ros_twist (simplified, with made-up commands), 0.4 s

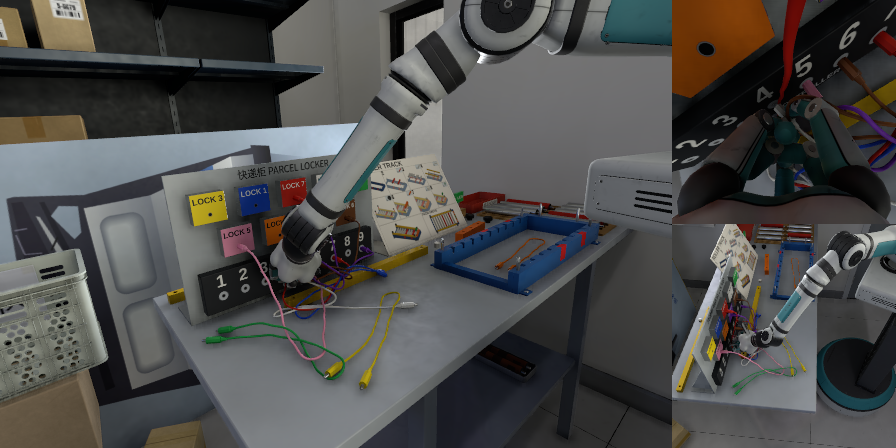R 568 574 61, 76 8 -64, -58 -35 -73, 24, tips 0 16 122, 12 -2 146, -15 -20 76, 12 -15 98, -9 5 143. Base. Camera -194 640 386, 94 -23 -27, -25 -97 -7

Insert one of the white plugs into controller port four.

twist: {linear: {x: -0.003, y: 0.013, z: -0.001}, angular: {x: 0.00, y: 0.00, z: 0.00}}
gripper: {position: 0.031}
thumb: {thumb_x: 0.000, thumb_y: 0.000, thumb_z: 0.000}
index: {index_x: 0.000, index_y: 0.000, index_z: 0.000}
middle: {middle_x: 0.000, middle_y: 0.000, middle_z: 0.000}
ring: {ring_x: 0.000, ring_y: 0.000, ring_z: 0.000}
little: {little_x: 0.000, little_y: 0.000, little_z: 0.000}
cmd_vel: {linear: {x: 0.000, y: 0.000}, angular: {z: 0.000}}
